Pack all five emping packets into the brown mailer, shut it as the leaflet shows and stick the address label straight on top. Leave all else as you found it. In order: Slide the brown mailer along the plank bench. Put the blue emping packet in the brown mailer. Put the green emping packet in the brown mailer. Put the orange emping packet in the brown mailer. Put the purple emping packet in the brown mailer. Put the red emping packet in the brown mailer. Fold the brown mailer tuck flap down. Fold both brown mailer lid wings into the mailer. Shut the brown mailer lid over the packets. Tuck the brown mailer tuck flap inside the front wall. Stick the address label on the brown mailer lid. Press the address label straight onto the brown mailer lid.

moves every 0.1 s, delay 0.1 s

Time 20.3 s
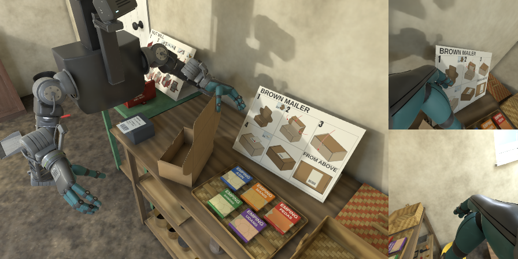C540 R434660364578562504516486402096t515488623i521606624m504606625r487607622e354708421 L539659463528555421410487459096t515512623i521394624m504394625r487393622e522688556

hold
R500499500 L500499500
R500497500e500497500 L500497500e500497500
R500493500e500493500 L500493500e500493500
R500489500e500489501 L500489500e500489501
R500486500e500486501 L500486500e500485501
R500483500e499482501 L500483500e500482501
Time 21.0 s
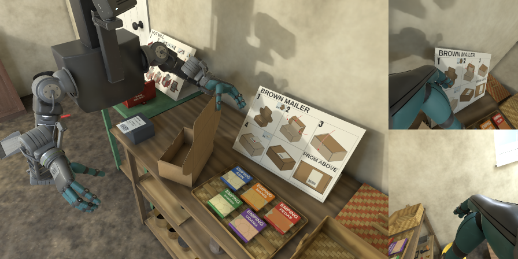C540 R434657364578562504516486402096t515488623i521606624m504606625r487607622e354706421 L539656463528555421410487459096t515512623i521394624m504394625r487393622e523686556

R500480500e499480500 L500480500e500480500
R500477500e501478498 L500477500e500479498
R500474500e502477496 L500474500e502478496
R500475500e501477496 L500475500e501478496
R500478500e500479499 L500478500e500479499
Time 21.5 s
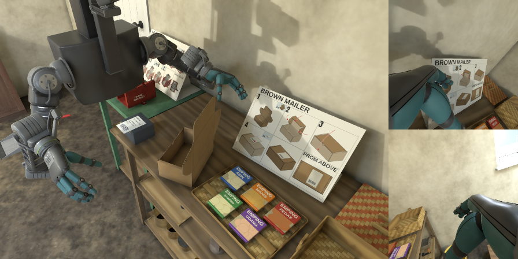C540 R434645364578562504516486402096t515488623i521606624m504606625r487607622e354695420 L539644463528555421410487459096t515512623i521394624m504394625r487393622e523675555

R500480500e500480501 L500481500e500480501
R500480500e500480501 L500481500e500480501
R500480500e500480500 L500479500e500479500
R500479500e500479500 L500478500e500479499
R500480500e500479501 L500480500e500479500
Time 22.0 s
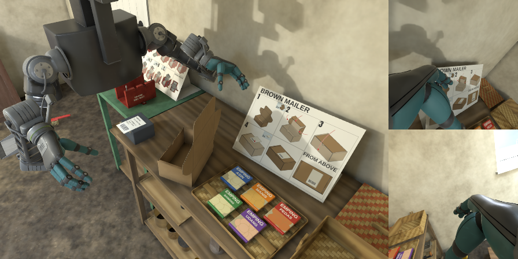C540 R434634364578562504516486402096t515488623i521606624m504606625r487607622e354684420 L539633463528555421410487459096t515512623i521394624m504394625r487393622e523664555

R500479500e500479500 L500480500e500479500
R500480500e500480500 L500480500e500480500
R500480500e500480500 L500480500e500480500
R500480500e500480501 L500480500e500480500
R500479500e500479500 L500479500e500479500
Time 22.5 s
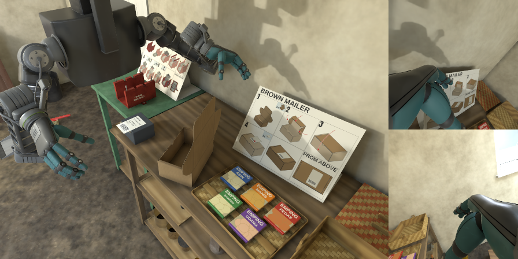C540 R434624364578562504516486402096t515488623i521606624m504606625r487607622e354673419 L539623463528555421410487459096t515512623i521394624m504394625r487393622e523653555

R500479500e500479500 L500479500e500479500
R500479500e500479500 L500479500e500479500
R500480500e500479501 L500480500e500479501
R500478500e500479500 L500478500e500479500
R500479500e500479500 L500479500e500479500
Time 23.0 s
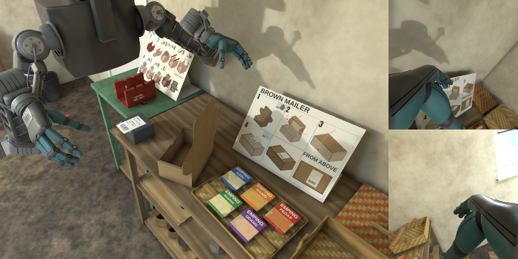C540 R434613364578562504516486402096t515488623i521606624m504606625r487607622e354661420 L539612463528555421410487459096t515512623i521394624m504394625r487393622e523641555

R500479500e500479500 L500479500e500479500
R500481500e500480501 L500481500e499480501
R500479500e500479500 L500479500e500479500
R500479500e500479500 L500479500e500479500
R500478500e500479500 L500478500e500479500
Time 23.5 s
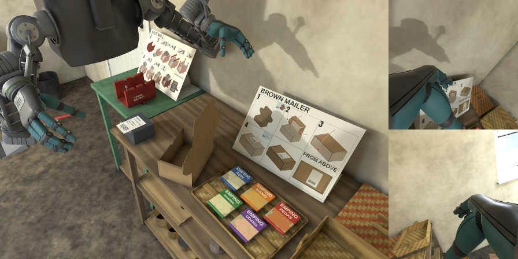C540 R434601364578562504516486402096t515488623i521606624m504606625r487607622e354650420 L539600463528555421410487459096t515512623i521394624m504394625r487393622e523630555

R500479500e500479500 L500479500e500479500
R500480500e500479501 L500480500e500479501
R500479500e500479500 L500479500e500479500
R500479500e500479500 L500478500e500479500
R500479500e500479500 L500479500e500479500
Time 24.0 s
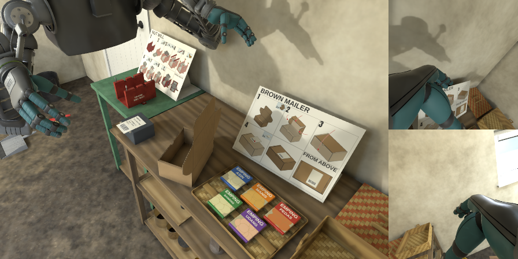C540 R434590364578562504516486402096t515488623i521606624m504606625r487607622e354639420 L539588463528555421410487459096t515512623i521394624m504394625r487393622e523619555

R500480500e500479500 L500480500e500480500
R500479500e500479500 L500480500e500480500
R500478500e500479500 L500479500e500479500
R500479500e500479500 L500479500e500479501
R500480500e500479500 L500479500e500479500
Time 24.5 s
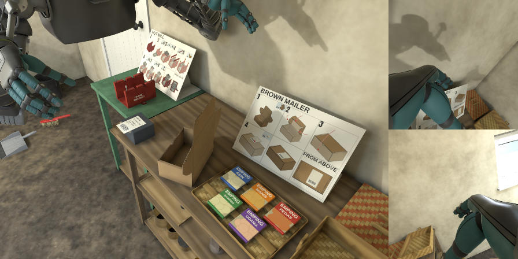C540 R434578364578562504516486402096t515488623i521606624m504606625r487607622e354628420 L539577463528555421410487459096t515512623i521394624m504394625r487393622e523608555

R500480500e500480501 L500480500e500479500
R500482500e499481502 L500482500e499480502
R500486500e498482505 L500486500e498481505
R500490500e499487504 L500489500e498486504
R500493500e500492501 L500493500e499492501
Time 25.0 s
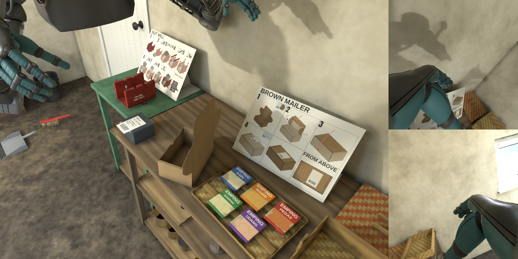C540 R434569364578562504516486402096t515488623i521606624m504606625r487607622e354617421 L539568463528555421410487459096t515512623i521394624m504394625r487393622e523597556

R500496500e500497499 L500496500e500497499
hold
hold
hold
B502500500
L500500500 B509500500
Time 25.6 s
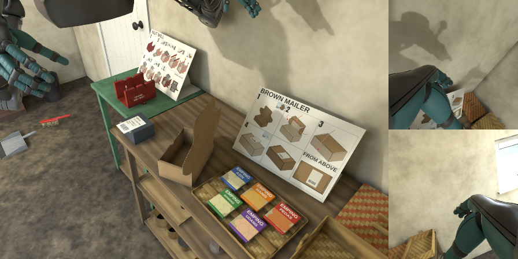C540 R434567364578562504516486402096t515488623i521606624m504606625r487607622e354615421 L539565463528555421410487459096t515512623i521394624m504394625r487393622e522595556

B522500500
B536500500
B547500500
B556500500
B561500500
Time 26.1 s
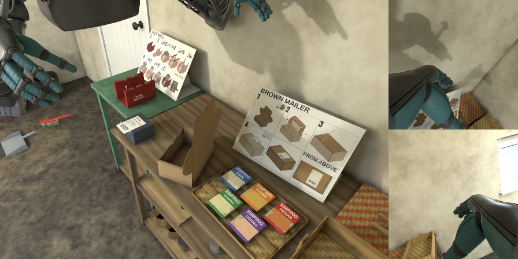C540 R443567353578562504516486402096t515488623i521606624m504606625r487607622e363615411 L548566453528555421410487459096t515512623i521394624m504394625r487393622e531595546

B563500500
B561500500
B556500500
B548500501
B537500501
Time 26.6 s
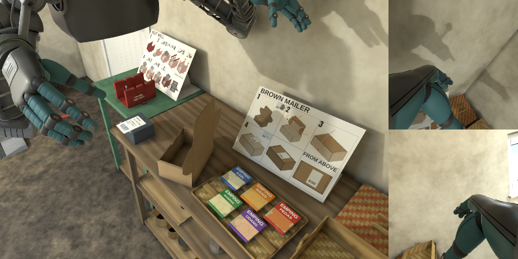C540 R465566329579562504516486402096t515488623i521606624m504606625r487607622e384615386 L569565428528555421410487459096t515512623i521394624m504394625r487393622e552595521

B524500500
B510500499
hold
hold
hold
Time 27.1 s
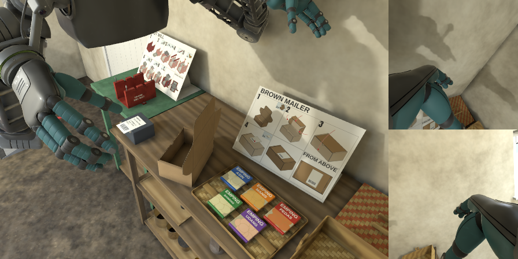C540 R472567320578562504516486402096t515488623i521606624m504606625r487607622e391615377 L576566419528555421410487459096t515512623i521394624m504394625r487393622e560595513

hold
hold
R503511501502501502500t500510501i500490501m500489500r500489500 L493503494498506502500
R506524503504503504500t500512501i500488501m500488500r500488500 L486507486497512505500
R509537505507505505500t500513501i500487501m500488500r500489500 L479511479495518508500
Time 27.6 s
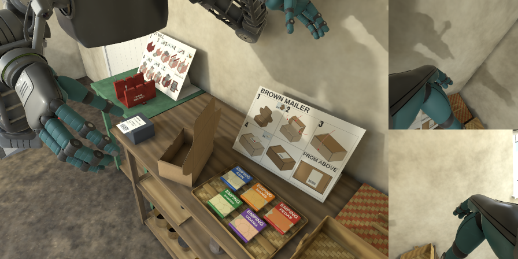C540 R472568321578563504515487402096t515490624i521603625m504604625r488604622e391616378 L575566419525555420409486462096t515512623i521394624m504394625r487393622e559596513

R511545505508506507500t500512500i500489500m500488500r500488500 L474513474494523509500e487515505
R511551505509506508500t500512500i500489500m500488500r500488500 L471515471493526510500e486515506
R512551505509507508500t500512500i500490500m500488500r500488500 L471515470493526510500e485515504
R512551505509507508500t500503500i500500499m500499500r500495500 L471514471491525510500e484516502
R512551506509506508500t501512499i500494499m500497499r500495500 L471512472489524510500e483516502
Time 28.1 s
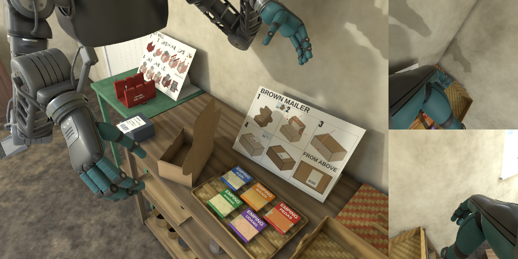C540 R478595324569572506504505400055t515512624i521582626m504582625r488582622e391620387 L558573403477545414406467508096t515512623i521394624m504394625r487393622e552604515

R511551509509506508500t500503500i500495500m500495500r500496500 L473510475486523511500
R510549513508506508500t500503500m500495500 L476507478483521510500
R507549518506506509500t500502500m500499500 L481505484479517509500
R504547522505506509500t500513498i500493499m500498499 L486506489477512508500
R503546525504506509500t500499500i500500499m500499500 L496518496477504502500
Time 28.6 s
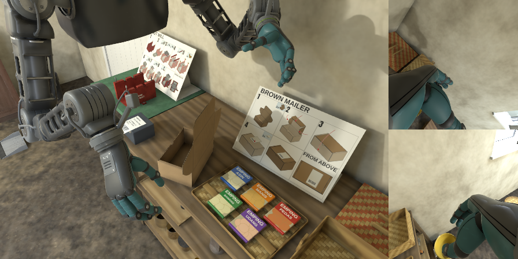C540 R482622331558581510491518402045t515518624i521577625m504579625r488578622e392624396 L544576392440512421424461552096t515512623i521394624m504394625r487393622e541613516

R503546526504505509500i500502500 L504531501480497494500
R502546526504505509500i500504501e498504518 L507542506490492486500
R503546526504505509500e499503517 L505547508500491481500
R502544528503504509500e498503516 L502547510508492478500
R501542532502504509500e494502510 L502545512513493477500
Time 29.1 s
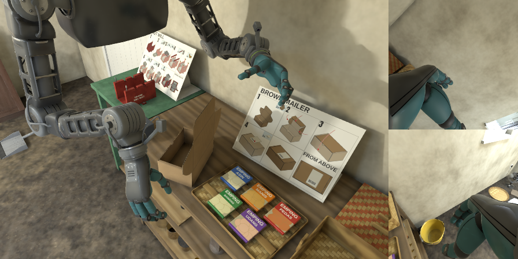C540 R483647345546588511479523405046t515516624i521578626m504577625r488578622e392627406 L546595394448508415415488551096t515512623i521394624m504394625r487393622e525618528

R500538536500503508500e491501508 L501542513515495477500
R499535539499503508500e493501513 L500540513516496478500
R498534542499502508500 L501536515518496478500
R498532542499502507500e495501513 L502533516519497479500
R497531543499502507500e495500506 L503529518520497479500
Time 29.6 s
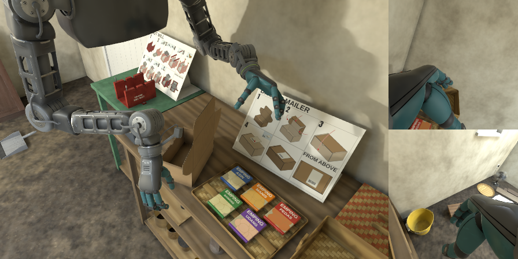C540 R482666365532594509470519406046t515516624i521578626m504577625r488578622e389628414 L547618402467551420411512544096t515512623i521394624m504394625r487393622e517619535

R497529543498501507500e498500510 L505525520520497480500
R498525547497500506500e499500509 L507521523520496480500
R498521550497500505500e499500506 L509518524520496480500
R497515550496499504500e499500511 L509516525521496481500
R498512552495498503500e500501520 L510515526521496482500
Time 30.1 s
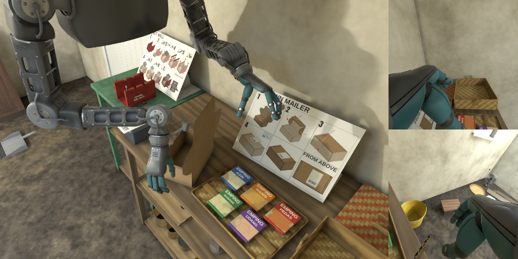C540 R480680390522598503467510406046t515516624i521578626m504577625r488578622e387628418 L551631414497583444416528546096t515512623i521394624m504394625r487393622e513618539

R499510554495498502500e502501523 L510514526521496482500
R499510551495498502500 L509514524520496482500
R499508541496498501500 L508511520517496485500
R499505530497499501500 L506509515512497489500
R499502515 L503505507506499495500
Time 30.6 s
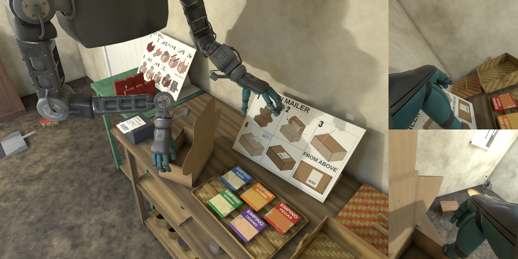C540 R480684415519598495471501404046t515516624i521578626m504577625r488578622e388628429 L558639428528593476422537551096t515512623i521394624m504394625r487393622e512617542

hold
L500500500501500500500
hold
hold
R499511500t500506500i500494500m500495500r500495500
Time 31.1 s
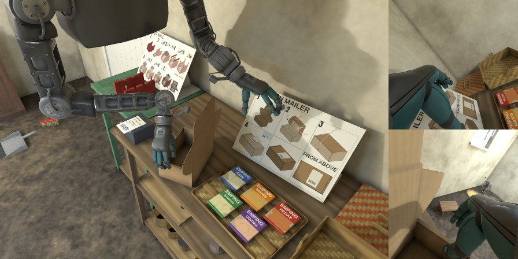C540 R480685417518598495471500404046t515516624i521578626m504577625r488578622e389628431 L558639429531593479423537552096t515512623i521394624m504394625r487393622e512617542

R498522500
R497526501i500494500m500495500r500495500
R497523500t500504500i500494500m500495500r500495500
R498515500t500504500i500494500m500495500r500495500
Ri500494500m500495500r500495500
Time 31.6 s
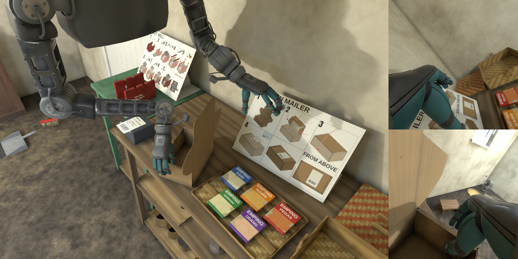C540 R479695417518598494471500404032t515523624i521569626m504570625r488571622e390628431 L558639429531593479423537552096t515512623i521394624m504394625r487393622e512617542

Rt500504500i500494500m500495500r500494500
Rt500504500i500494500m500495500r500494500
Rt499504500i500494500m500495500r500494500
Rt499505500i500493500m500495500r500494500
Rt500505500i500493500m500495500r500494500
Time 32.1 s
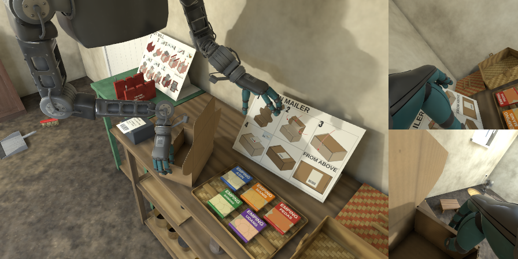C540 R479696417518598495471500404017t515529624i521560626m504562625r488562622e390628431 L558639429531593479423537552096t515512623i521394624m504394625r487393622e512617542

Rt500502500i500493499m500495500r500494500
Rt500499500i500494499m500495500r500494500
Ri500498499m500495500r500494500
Rm500495500
Rm500495500
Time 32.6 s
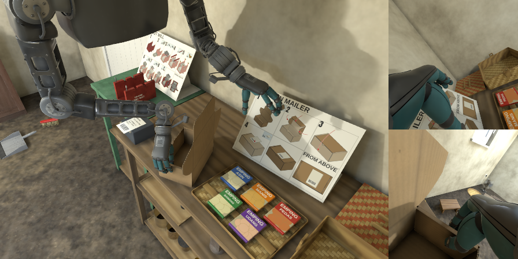C540 R479696417518598495471500404010t515529625i521553626m504555625r488552622e390628431 L558639429531593479423537552096t515512623i521394624m504394625r487393622e512617542

Rt501514497i499492498m500498499r500496500
Rt502525492i499486495m500497497
R499500501500499500500t504532486i498481491m500494495
R498500505500494500500t503530487r501495497e494499493
R497500508500488500500t503530487i497479491m501492497r501493496
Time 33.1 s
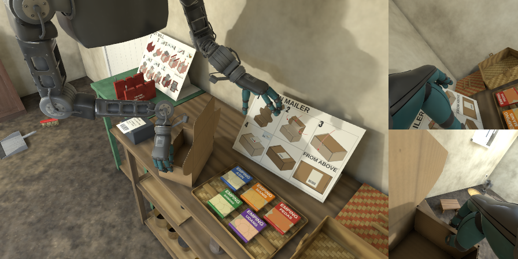C540 R478696418518598495472500404004t516533624i523553626m504552624r487550623e389628431 L558639429531593479423537552096t515512623i521394624m504394625r487393622e512617542

R505500502500482500500t502530487m501493497 L500500500
R515500495500479500500i496479490r501495498
R521499491500477500500i497478489
R523500492500476500500
R523500494500476500500e504500472
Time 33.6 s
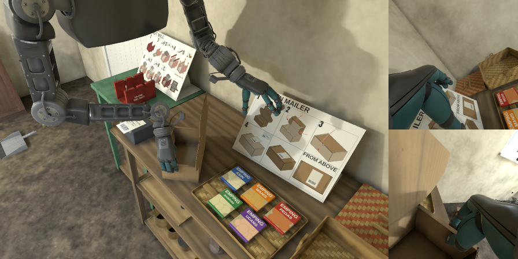C540 R483696418519598500503500400003t517533624i522552626m504550624r487547621e387628422 L558639429531593479423537552096t515512623i521394624m504394625r487393622e512617542

R523499497500476500500
R523499498500476500500t501531487m501495498
R523500501501476500500
R523500502500476500500
R523499505500476500500
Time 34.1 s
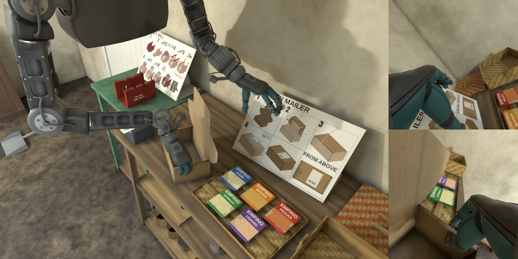C540 R497696417516598509550500413003t517533624i522552626m505550624r487547622e390627410 L558639429531593479423537552096t515512623i521394624m504394625r487393622e512617542

R523499507500477500500e515496477
R522500508501477500500t500532486m500496497e517495476
R521500509501476500500e518494478
R519499512500476500500e519494480
R518499514500476500500
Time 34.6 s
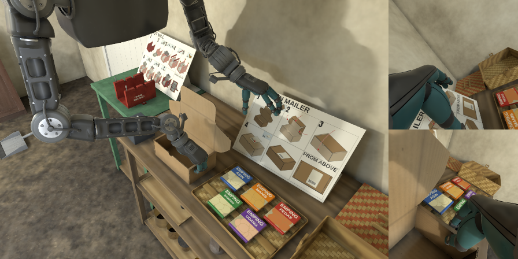C540 R508696421511598515582500442004t516533624i522552626m505551624r487547622e398625398 L558639429531593479423537552096t515512623i521394624m504394625r487393622e512617542

R518499516500476500500
R516499517500477500500
R515500519501477500500
R513500520501476501500
R511499520500476501500
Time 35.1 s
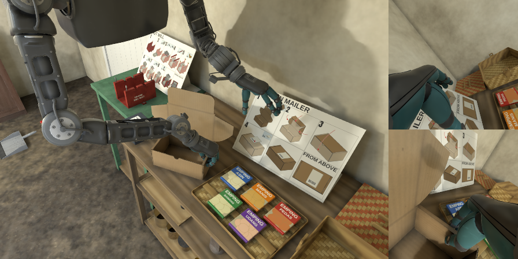C540 R516696430504598519598500482004t516533624i522552626m505551624r487547622e410621389 L558639429531593479423537552096t515512623i521394624m504394625r487393622e512617542

R509499522500476500500e533483484
R507500523501476500500t500531486i497478489m500496498r501496498
R506499523501476501500
R504499523500477501500
R501499524500477500500
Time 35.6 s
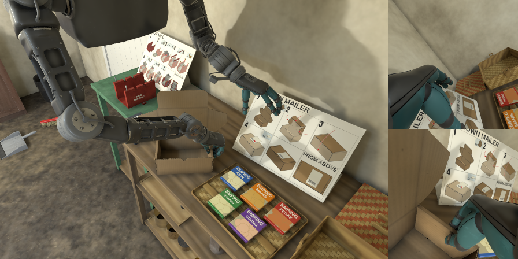C540 R520696442495598518596500526004t516533624i521552626m505551624r487547622e428613382 L558639429531593479423537552096t515512623i521394624m504394625r487393622e512617542

R499500524500476500500
R497500523500476501500
R496499522500476501500
R493500522500476500500t499531487i498477489m500497499e515497513
R491500522500476500500e503510518
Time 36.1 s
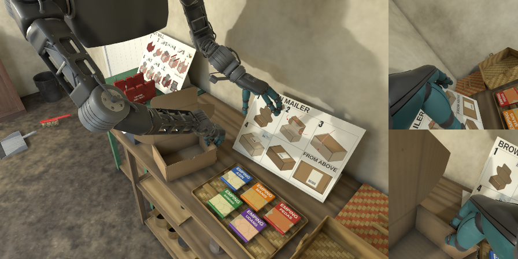C540 R519696454488598514576500565004t516533624i521552626m505551624r487547622e445602382 L558639429531593479423537552096t515512623i521394624m504394625r487393622e512617542

R488500522500476501500e497516521
R487500520500477501500e497515522
R488500516500480500500e498512519
R490500512500484500500e499509516
R494500506500490500500e499505510
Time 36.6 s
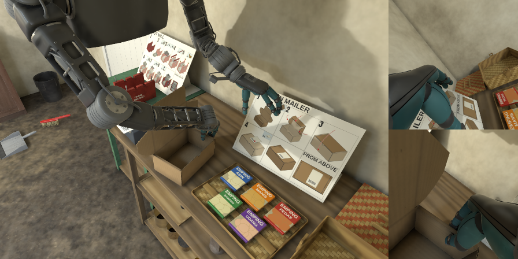C540 R513695464483598509545500589004t515533624i521552626m504551625r487548622e445609392 L558639429531593479423537552096t515512623i521394624m504394625r487393622e512617542

hold
R500500500
hold
Rt499524491i498482492m500498499r501497499
R500499500t499508498i499494498m500499500r500499500
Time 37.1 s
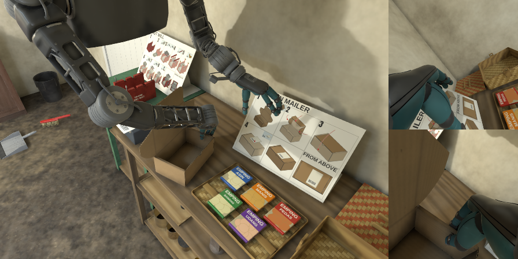C540 R512695465483598508540499592004t515533624i521552626m504551625r487548622e445610395 L558639429531593479423537552096t515512623i521394624m504394625r487393622e512617542

R500497500t500499500i499501500m500501500r500501500e497503500
R500497500t500497500i499504500m500503500r500504500e496504501
R500496500t500496500i500505500m500505500r499507501e495504501
R500488500t500486499i500520499m500514500r500523499e494503498
R499480500500501500500t500477499i500531499m500524500r500527499e491503495
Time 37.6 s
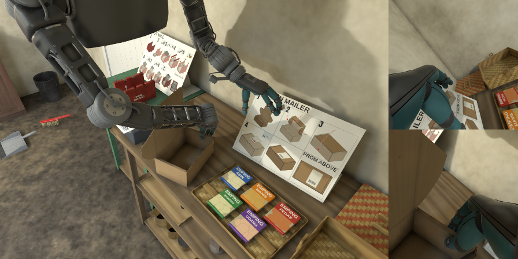C540 R512694465483598508540500592013t515528625i521556626m504555625r487554623e443611395 L558639429531593479423537552096t515512623i521394624m504394625r487393622e512617542

R500474496501505500500t500470499i500535499m500535500r500536499e489501487
R501473491502510500500t500471499i500532499m500537500r501530501
R501480485504517501500t500483500m500526500r501520500
R501488481506523501500t500493499r501512499
R500493478506527501500r500507499
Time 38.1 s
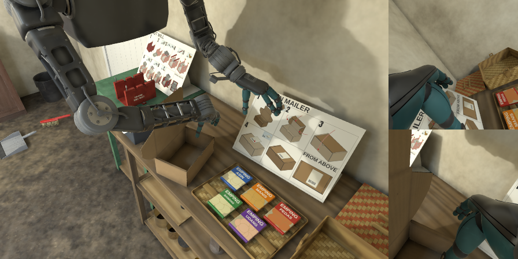C540 R512682462484598513553497585094t515491624i521602625m504600625r487597623e436612388 L558639429531593479423537552096t515512623i521394624m504394625r487393622e512617542

R501493477507529500500
R501493477507530500500
R500493477507530500500
R500492477507530500500
R500492477507529500500
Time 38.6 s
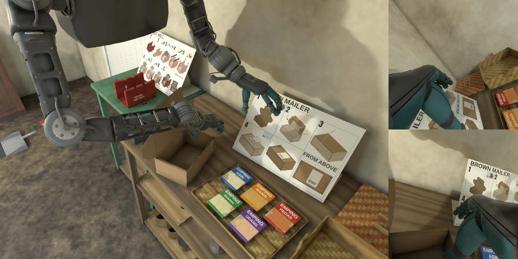C540 R513678450495595531588490546096t515491624i521603625m504603625r488604622e417616382 L558639429531593479423537552096t515512623i521394624m504394625r487393622e512617542

R500493478507529500500
R500493479507530500500
R499493479507530501500
R499493478506529501500
R500493478506529500500
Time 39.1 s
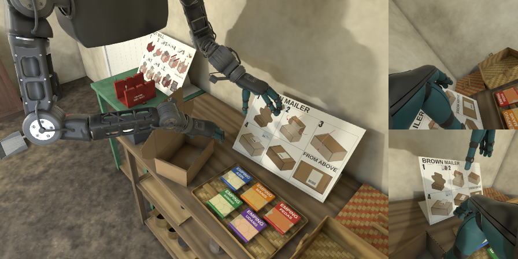C540 R514673437516590541598488486096t515491624i521603625m504603625r488604622e396624394 L558639429531593479423537552096t515512623i521394624m504394625r487393622e512617542

R500493480506530500500
R500493480507530501500
R500493480507530501500e491504547
R500493479506530500500e496502532
R501493481506529500500e501501520
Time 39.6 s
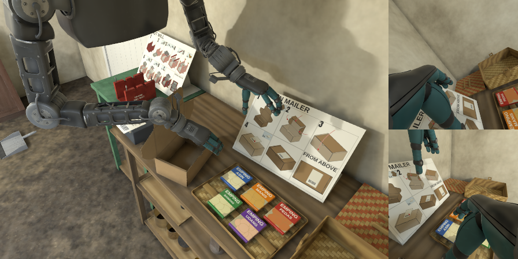C540 R514669426537585537576495436096t515491624i521603625m504603625r488604622e386628418 L558639429531593479423537552096t515512623i521394624m504394625r487393622e512617542

R501493485505524500500e504500512
R501495489504517501500e505500507
R501498495502509501500e504501503
R501499499
R500500501500501500500
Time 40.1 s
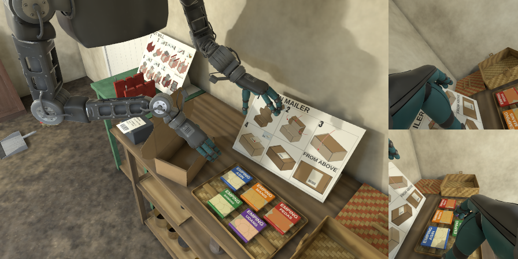C540 R515667419548583529552500415096t515491624i521603625m504603625r488604622e387628424 L558639429531593479423537552096t515512623i521394624m504394625r487393622e512617542

hold
hold
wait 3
R501500501
hold
hold
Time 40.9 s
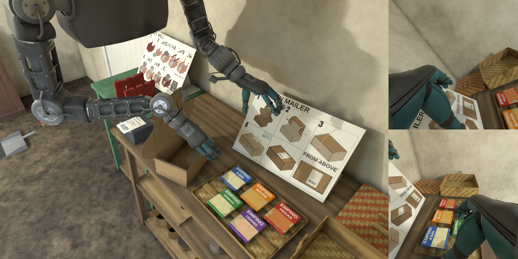C540 R515667419548583529552500414096t515491624i521603625m504603625r488604622e387628424 L558639429531593479423537552096t515512623i521394624m504394625r487393622e512617542

hold
hold
Ri499500500m500494500r500498500
Rt500499500i497501500m500475494r500480500
Rt500498500i496502499m501451475r501449484
Rt500497500i496502499m502450455r502442459
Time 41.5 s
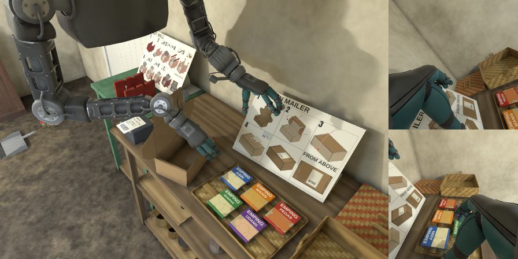C540 R515667419548583529552500414090t515490623i519604625m504585622r488591622e388628424 L558639429531593479423537552096t515512623i521394624m504394625r487393622e512617542

Ri497502499m501469461r502461446
hold
Rm501498493
Rm500499494
hold
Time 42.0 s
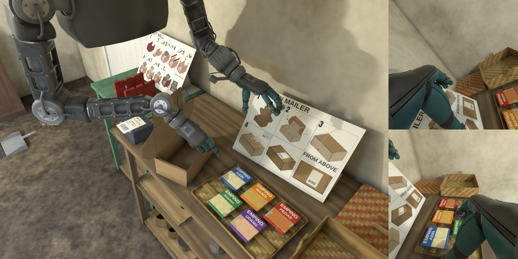C540 R515667419548583529552500414072t515488623i515606624m506544578r490540567e388628424 L558639429531593479423537552096t515512623i521394624m504394625r487393622e512617542

hold
hold
B508500502
B521500506
B535500511
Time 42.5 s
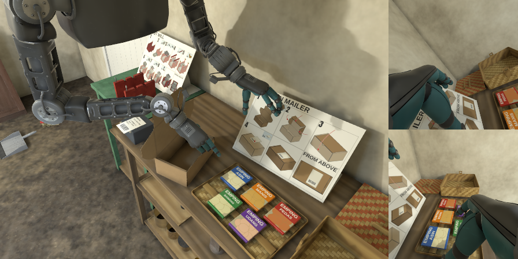C540 R516667419547583529552500415072t515488623i515606624m506543574r490540566e388628424 L559640428531593479423537552096t515512623i521394624m504394625r487393622e512617541

B547499514
B555499516
B561498518
B563497519
B561497518
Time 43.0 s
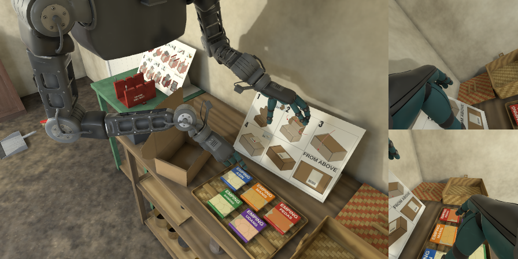C540 R537667402546583532557500418072t515488623i515606624m506543574r490540566e407628402 L580639414532593481420537548096t515512623i521394624m504394625r487393622e524617526

B555497516
B546496514
B534496510
B521498506
B508499503
